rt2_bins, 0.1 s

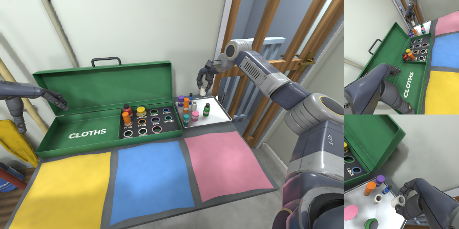R 683 -300 122, 0 0 -100, 94 34 0, 21, tips 15 30 124, 23 67 125, 6 66 125, -10 42 56, -22 42 51. L 502 296 202, -1 0 -100, -71 71 0, 96, tips 15 12 123, 21 -106 124, 4 -106 125, -13 -107 122, -28 -104 102. Base. Head -12 42. Camera 116 -17 499, 72 -15 -67, -21 -98 0

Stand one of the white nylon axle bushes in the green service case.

0 123 142 130 128 128 128 238 128 128 128 128 128 128 128 128 128 128 128 128 128 128 128 128 128 128 128 128 128 0 128 128 128 128 128 128 128 128 128 128 128 128 128 128 128 128 128 128 128 128
